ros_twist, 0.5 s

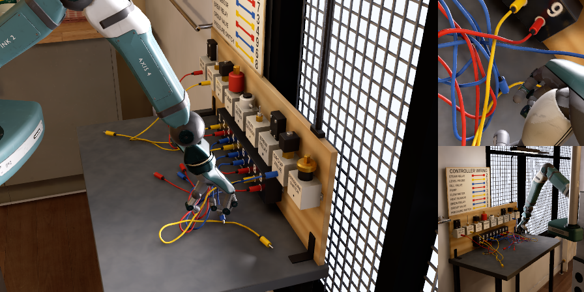R 549 91 40, -27 -19 -94, 88 35 -32, 28, tips 17 17 108, 16 75 108, 6 43 74. Base. Camera 722 -908 808, -12 86 -50, 99 14 0

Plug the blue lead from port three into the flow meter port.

twist: {linear: {x: 0.024, y: -0.002, z: -0.008}, angular: {x: 0.14, y: -0.24, z: -0.29}}
gripper: {position: 0.011}
thumb: {thumb_x: 0.001, thumb_y: 0.015, thumb_z: 0.000}
index: {index_x: 0.002, index_y: -0.015, index_z: -0.002}
middle: {middle_x: 0.000, middle_y: 0.000, middle_z: 0.000}
cmd_vel: {linear: {x: 0.000, y: 0.000}, angular: {z: 0.000}}
